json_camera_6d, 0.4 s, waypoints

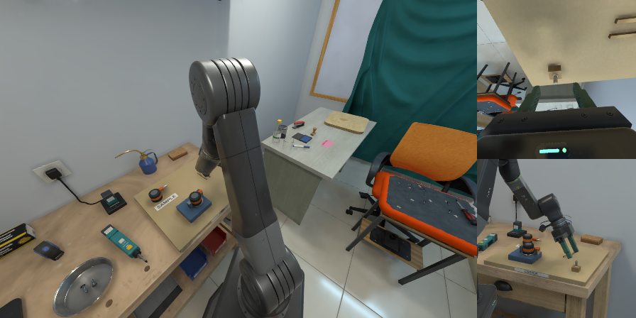R -38 57 816, 32 43 84, -76 -41 50, 66. Base. Camera 658, 0 -77 -63
{"arm": {"position": [-0.038, 0.057, 0.816], "rotation": [-0.561, 0.804, -0.198, -0.764, -0.411, 0.497], "gripper": 0.066}, "base": [0.000, 0.000, 0.000]}

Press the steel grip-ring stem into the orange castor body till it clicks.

{"arm": {"position": [-0.030, 0.068, 0.837], "rotation": [-0.560, 0.805, -0.198, -0.765, -0.410, 0.497], "gripper": 0.030}, "base": [0.000, 0.000, 0.000]}
